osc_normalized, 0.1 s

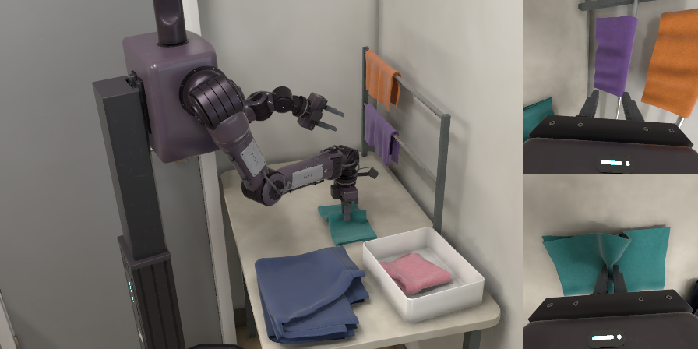R 525 -45 33, 1 0 -100, -25 -97 -1, 8. L 615 158 265, 85 -18 -50, 49 -10 87, 43. Base. Camera -344 -1450 1081, 34 81 -47, 91 -42 -7

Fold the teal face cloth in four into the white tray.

[0.000, -0.004, 0.050, 0.000, 0.000, 0.000, 0.92, 0.000, 0.000, 0.000, 0.000, 0.000, 0.000, 0.22, 0.000, 0.000, 0.000]
